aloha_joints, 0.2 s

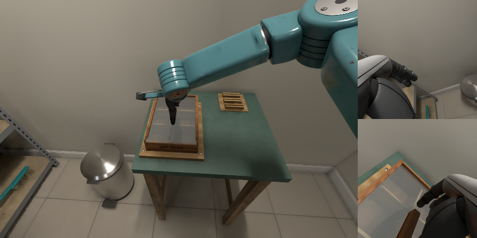R joints 122 27 -122 102 -117 72 -72, 601 -160 87, 0 -1 -100, 91 -42 1, 53, tips 15 -1 125, 15 92 126, 7 42 71. L joints 143 62 -66 95 94 -115 34, 438 360 471, 0 0 -100, -100 0 0, 96, tips 15 12 123, 21 -106 124, 4 -106 125. Torso joints 187. Base. Head -20 46. Camera 198 -28 480, 66 -24 -72, -35 -94 0
[2.495, 1.080, -1.159, 1.662, 1.635, -2.010, 0.601, 1.00, 0.015, 0.012, 0.123, 0.021, -0.106, 0.124, 0.004, -0.106, 0.125, 2.130, 0.463, -2.126, 1.777, -2.047, 1.248, -1.260, 0.55, 0.015, -0.001, 0.125, 0.015, 0.092, 0.126, 0.007, 0.042, 0.071, 0.187, 0.000, 0.000, 0.000, -0.355, 0.797]

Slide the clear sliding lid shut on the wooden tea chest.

[2.496, 1.080, -1.159, 1.663, 1.635, -2.010, 0.601, 1.00, 0.015, 0.012, 0.123, 0.021, -0.106, 0.124, 0.004, -0.106, 0.125, 2.149, 0.469, -2.116, 1.781, -2.027, 1.258, -1.276, 0.54, 0.015, 0.001, 0.125, 0.015, 0.093, 0.126, 0.007, 0.044, 0.073, 0.187, 0.000, 0.000, 0.000, -0.354, 0.796]
